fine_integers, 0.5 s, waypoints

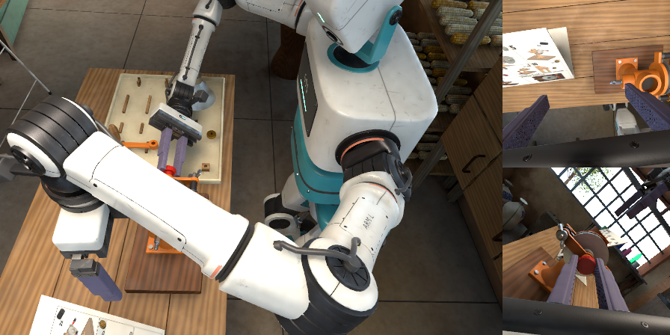R 444 90 159, 2 100 0, 77 -1 64, 28. L 470 350 311, 0 0 -100, 4 -100 0, 128. Base. Camera 305 577 835, -6 -59 -80, -100 2 6
44374,8977,15912,-8142,-17030,-17114,2834,47029,35020,31067,-31382,-623,49,12800,0,0,0

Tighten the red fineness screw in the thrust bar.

44351,9068,15914,-8133,-17036,-17115,3934,47030,35041,31060,-31384,-624,48,12800,-1,1,0
